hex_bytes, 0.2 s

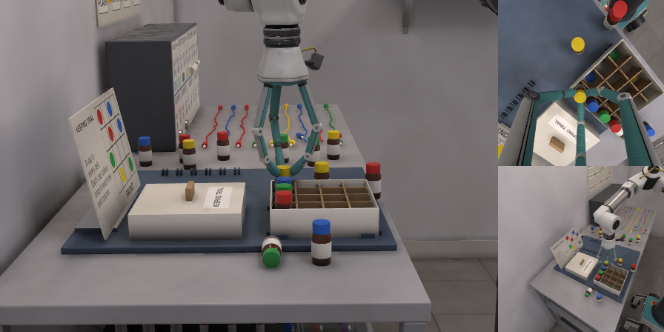R 50 318 1211, 0 100 0, 22 0 -97, 20, tips 0 -18 199, 13 7 199, -15 8 199. Base. Camera 403, -1 25 97, 100 2 0

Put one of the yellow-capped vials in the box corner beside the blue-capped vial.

80080482E800800800F8D8008008008008008007F280E809800800800
